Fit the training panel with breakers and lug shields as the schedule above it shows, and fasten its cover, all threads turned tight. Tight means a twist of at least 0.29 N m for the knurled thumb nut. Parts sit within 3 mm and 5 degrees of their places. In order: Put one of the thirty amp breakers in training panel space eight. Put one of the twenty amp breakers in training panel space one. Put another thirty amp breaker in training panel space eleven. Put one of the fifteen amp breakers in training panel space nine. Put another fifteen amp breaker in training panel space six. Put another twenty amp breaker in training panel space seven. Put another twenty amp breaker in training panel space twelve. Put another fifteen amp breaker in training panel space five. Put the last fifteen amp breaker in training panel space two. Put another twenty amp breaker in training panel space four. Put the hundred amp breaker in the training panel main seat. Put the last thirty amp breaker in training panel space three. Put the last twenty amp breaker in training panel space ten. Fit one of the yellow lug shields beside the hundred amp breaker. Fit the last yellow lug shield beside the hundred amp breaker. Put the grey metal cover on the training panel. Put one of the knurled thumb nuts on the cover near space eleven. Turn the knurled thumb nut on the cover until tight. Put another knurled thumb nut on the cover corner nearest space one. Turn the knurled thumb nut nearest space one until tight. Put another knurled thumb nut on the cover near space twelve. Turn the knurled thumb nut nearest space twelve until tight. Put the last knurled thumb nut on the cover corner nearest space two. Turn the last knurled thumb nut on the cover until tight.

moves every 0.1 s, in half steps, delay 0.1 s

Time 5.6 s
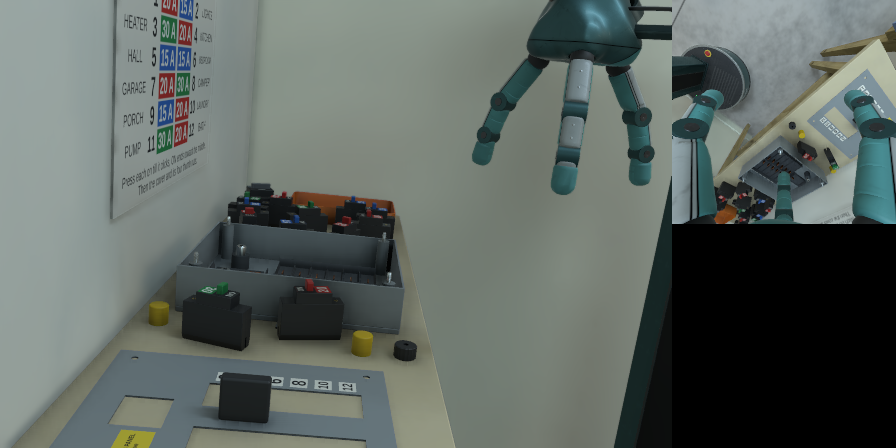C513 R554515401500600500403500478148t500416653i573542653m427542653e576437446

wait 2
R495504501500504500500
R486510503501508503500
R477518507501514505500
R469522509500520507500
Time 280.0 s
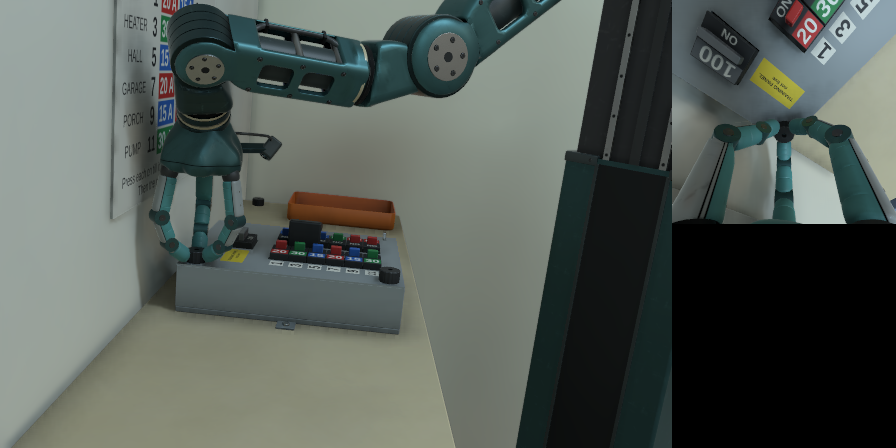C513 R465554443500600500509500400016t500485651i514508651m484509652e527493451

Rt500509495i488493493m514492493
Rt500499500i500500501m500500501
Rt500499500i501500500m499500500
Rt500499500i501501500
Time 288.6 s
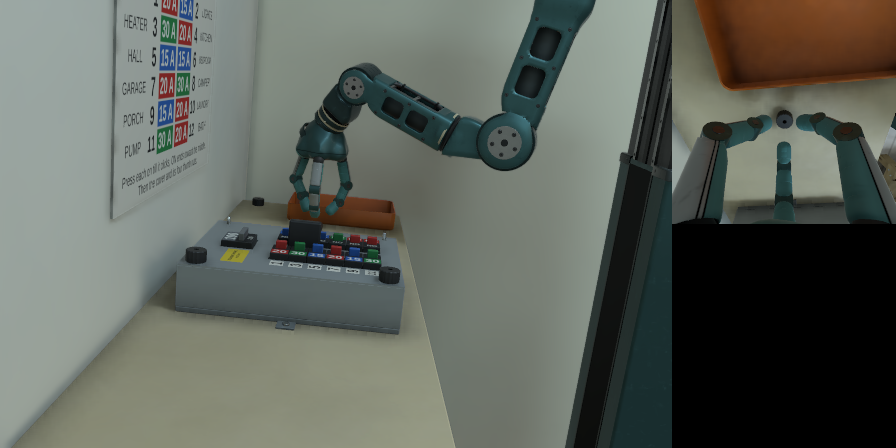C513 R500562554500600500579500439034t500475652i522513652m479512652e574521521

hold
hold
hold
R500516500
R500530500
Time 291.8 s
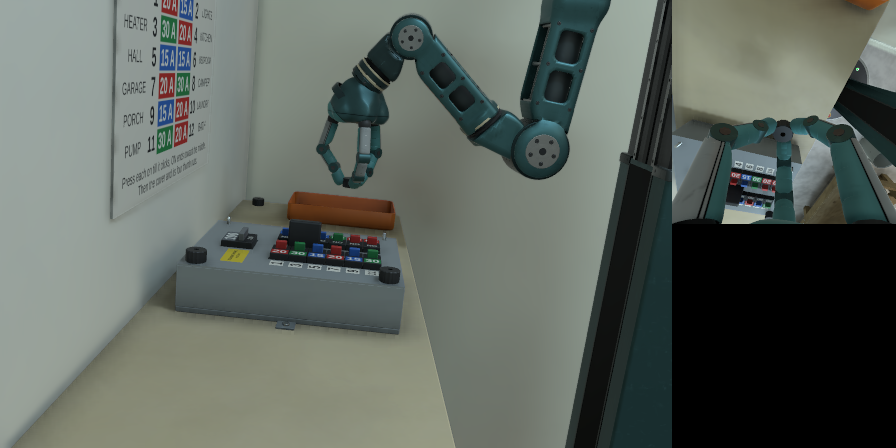C513 R515542515500600501598500480018t500482651i515509651m485508651e586522515

R535502407497460501500
R533504410497462501500
R530514418498468499500i488492493m512492493
R525526431498474499500i488492493m512492493
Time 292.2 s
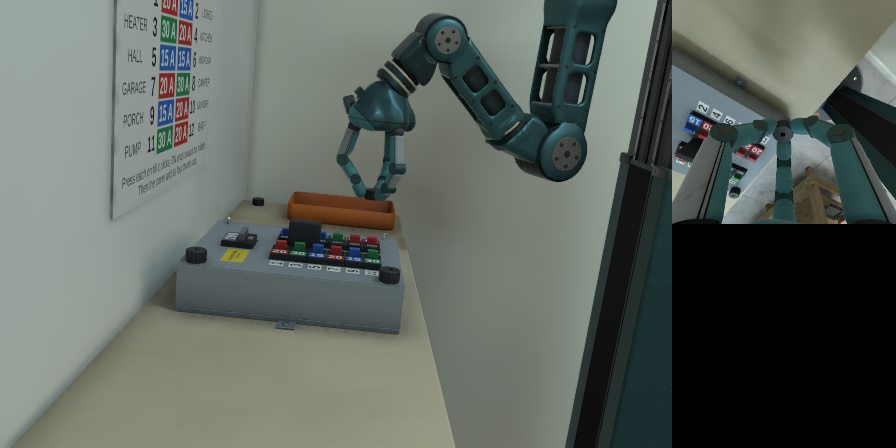C513 R522543496500600501600500509018t500482651i515509651m485508651e591522516

R516536458498486499500i488492493m512492493
R506538485i488492494m512491494
R500526500i488492494m512491494
R499512502i488492493m512491493
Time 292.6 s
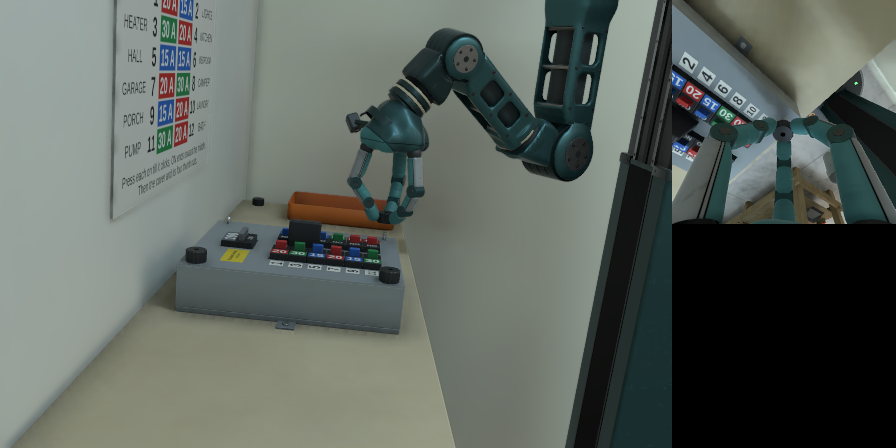C513 R525550488500600500598499517019t500482651i515509651m485508651e594522518

Ri488491493m512491493
R500502500i488491493m512491493
Ri488491493m512491493
Ri488491493m512491493
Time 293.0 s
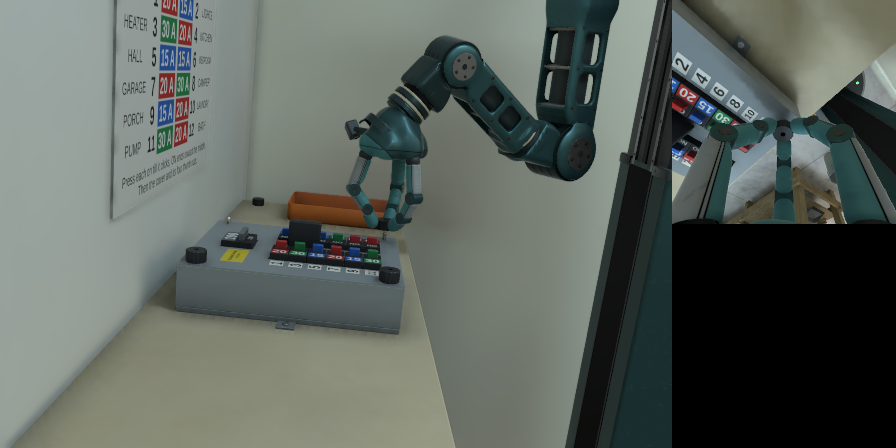C513 R525551488500600500598500517019t500482651i515509651m485508651e595522519

Ri488491493m512491493
R501500503499500502500i488491493m512491493
R501502503496498502500i488491493m512491493
R501508503i488491493m512491493
R502514501i488491493m512491493
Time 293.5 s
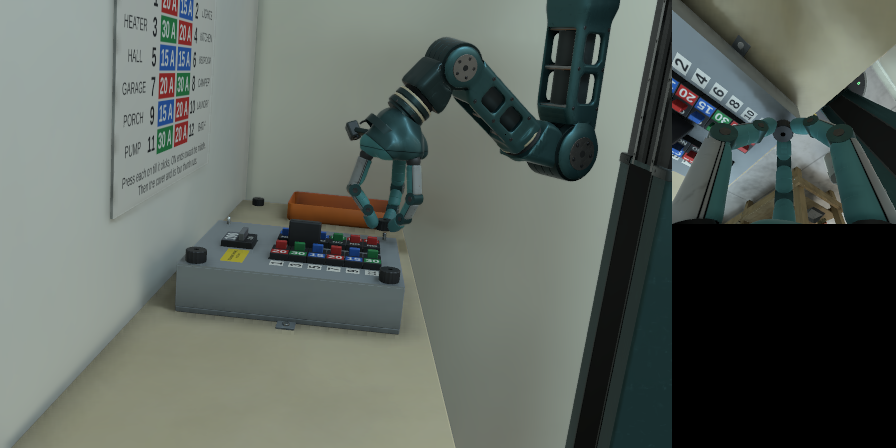C513 R525551489499600498598501518019t500482651i515509651m485508651e596522519

R500516500i488491493m512491493
R500514500502508501500i488491493m512491493
R500510500502544501500i488491493m512491493
R500504500500582500500i488491493m512491493
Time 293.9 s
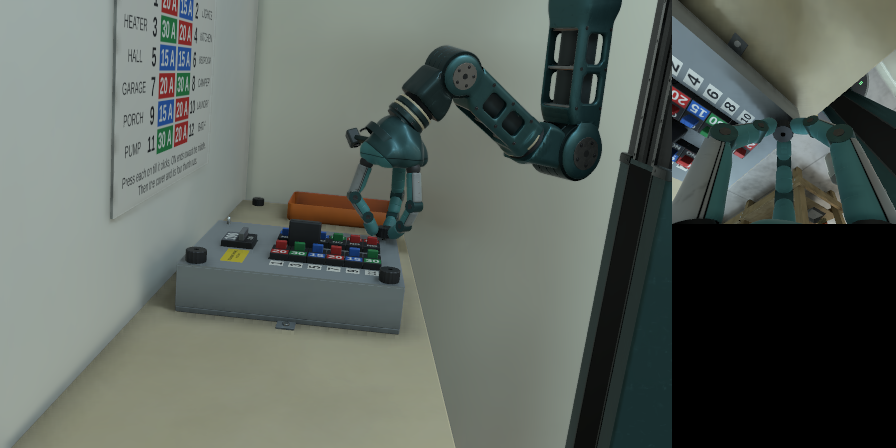C513 R525554489499600499599501512018t500482651i515508651m485508651e597522520

R500502500500602500500i488491493m512490493
R500502500500600500500i488491493m512490493
R500500500500562500500i489491493m512490493
R499500502501522498500i489491493m512490493
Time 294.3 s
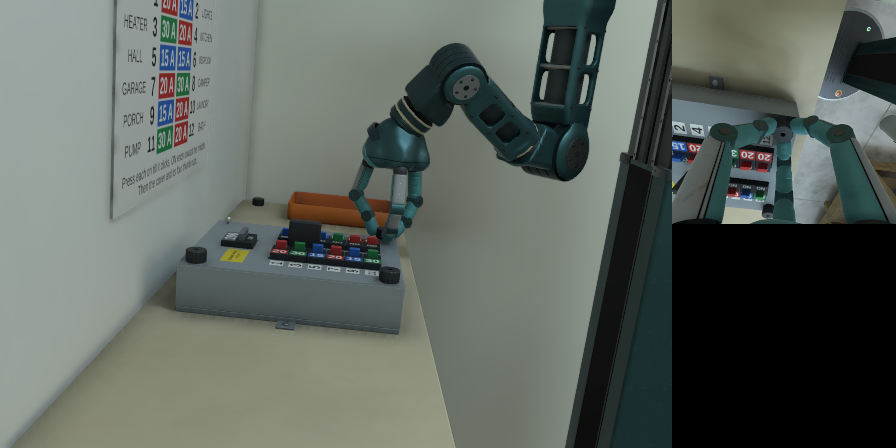C513 R525554489498600499584501446018t500482651i515509651m485508651e590522516

R499500502501504498500i489491494m512490493
Ri488491494m512490493
Rt500508496i491493495m509492495
Rt500503499i497498499m503497499
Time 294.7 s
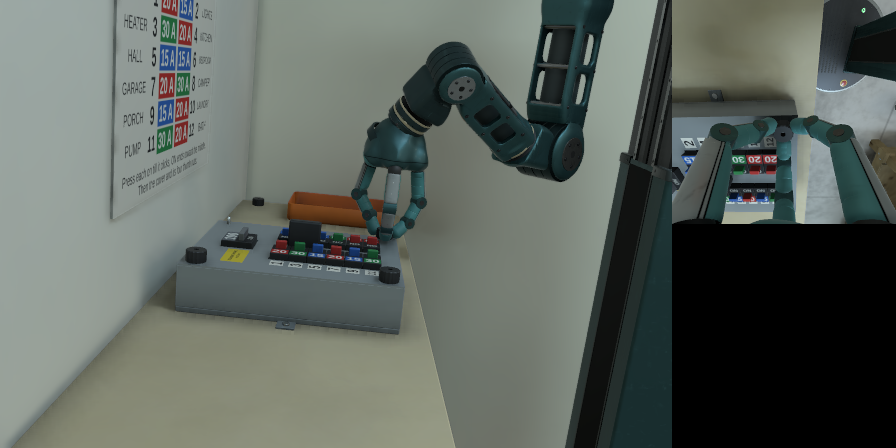C513 R525554489498600500582501443021t500481652i516509652m484509652e589522516

Rt500499500i501500500m499500500
Rt500499500
Rt500498500i501501500m499501500
Rt500498500i502501500m498501500
Rt500497500i502501500
Rt500499499m498501499
hold
Rt500499500i502501500m498501500
Rt500498501i502501500m498501501
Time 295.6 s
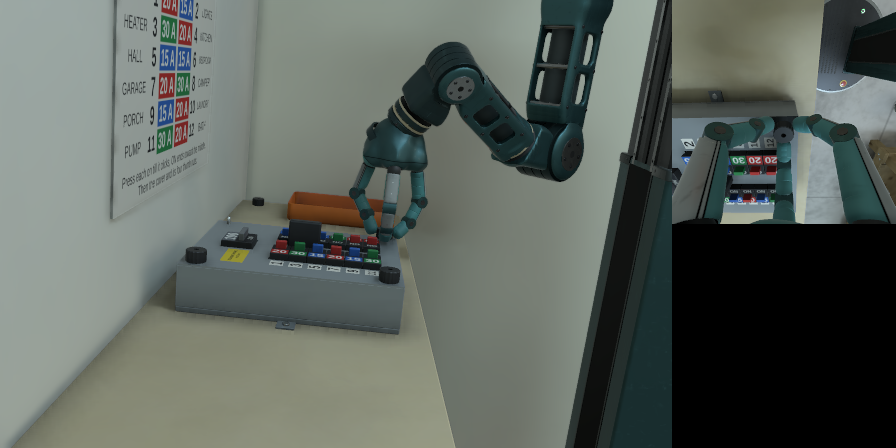C513 R525554489498600500582501443028t500477651i519511652m481511651e589522516

Ri503501500m498501501
Ri502501501
Rt500499501
hold
R500500500500492500500
R500500500501456498500
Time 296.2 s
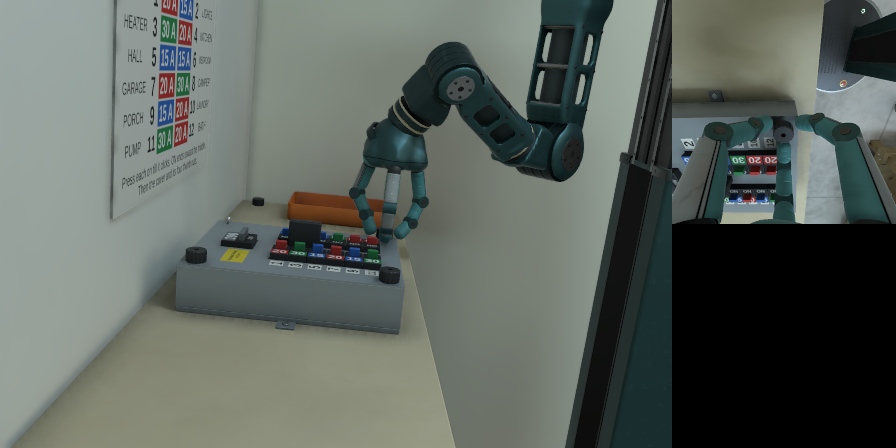C513 R525554489499600500583501445032t500475653i521512653m479512652e589522516

R502500504501426498500
R520500521499444497500
R531498537498478499500
R501498522
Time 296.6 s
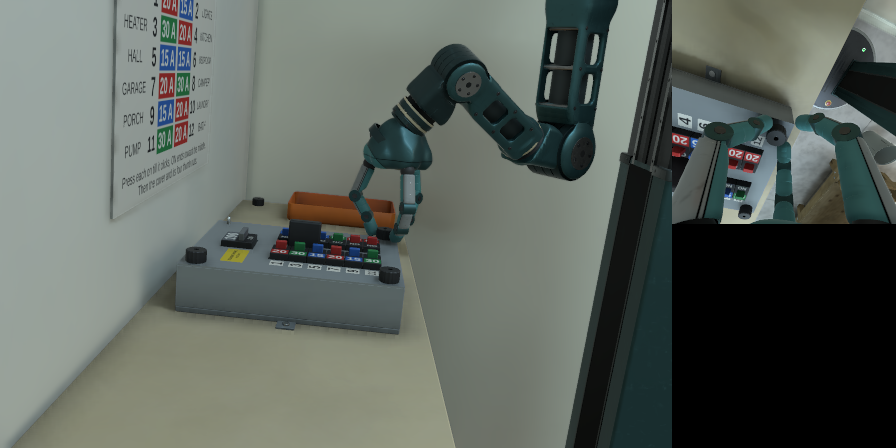C513 R529554493500600500598499479032t500475653i521512653m479512652e598522521

R461500495
R439500482
R436500478
R475502471
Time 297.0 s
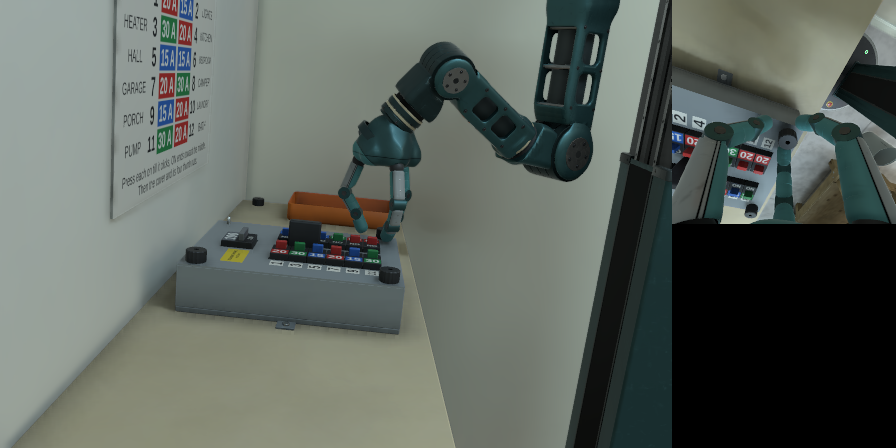C513 R519554490500600499598499479034t500475653i521512653m477514653e589522516

R522500462
R548498459
R556500457497500501500
R538500490i492495497
